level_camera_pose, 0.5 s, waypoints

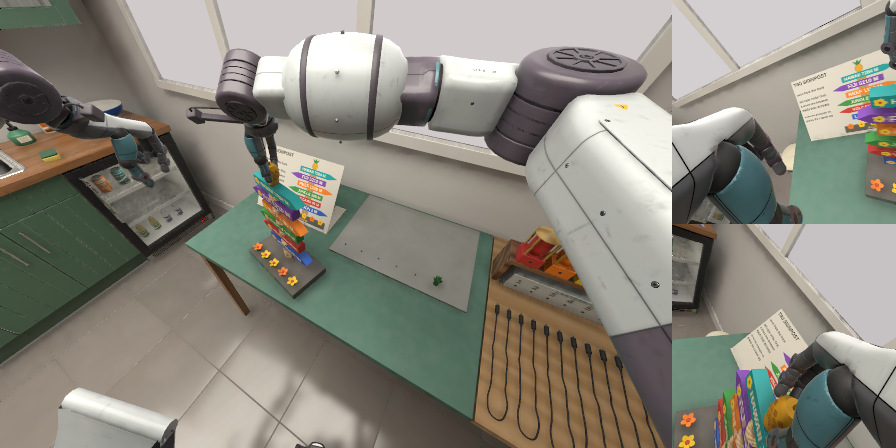R -184 333 535, 1 100 -1, -12 1 99, 40, tips 21 28 153, 34 86 155, 9 90 155. L -456 314 489, 0 100 0, -4 0 -100, 26, tips 22 -26 153, 22 -90 155, 9 -55 93. Base. Head 12 46. Camera 752, 0 71 70, 100 0 0
R454583384501600499488501599040t500500500i500500500m500500500 L386578372500600500496500400026t500500500i500500500m500500500 B500500500 E500500

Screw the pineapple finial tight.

R455583384500600499419501559047t500498500i500505500m500502500 L386579372500600500496500400026
